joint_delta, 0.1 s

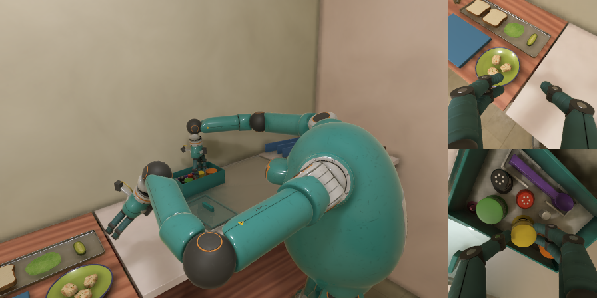R joints 82 47 -64 62 -98 92 -64, 588 -262 88, 1 -4 -100, 8 -100 4, 33, tips 0 -25 145, 12 25 146, -12 26 146. L joints 56 79 -37 114 -117 71 -41, 545 329 196, 64 -1 -77, -1 -100 1, 60, tips 0 39 146, 12 -39 147, -12 -38 147. Torso joints 486. Base. Camera -18 896 689, 35 -87 -35, -93 -35 -6

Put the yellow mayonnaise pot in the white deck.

R493497498498497491499484t500516495i500487497m500486496 L500500500500500500500501t500500500i500500500m500500500 B500500500
